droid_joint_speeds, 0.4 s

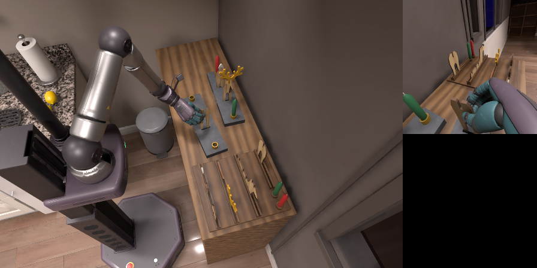R joints -56 58 -3 100 106 -57 31, 489 259 154, 69 12 -72, 19 -98 2, 2, tips 15 40 124, 21 57 124, 4 56 123, -12 65 122, -28 67 109. Torso joints 876. Base. Camera 364 -481 1142, 8 54 -84, 98 -21 -4

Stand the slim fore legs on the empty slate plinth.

[-0.04, 0.03, -0.06, 0.08, -0.19, 0.10, 0.18, 1.00, 0.000, 0.000, 0.000, 0.000, 0.000, 0.000, 0.000, 0.000, 0.000, 0.000, 0.000, 0.000, 0.000, 0.000, 0.000, 0.000, 0.000, 0.000, 0.000]
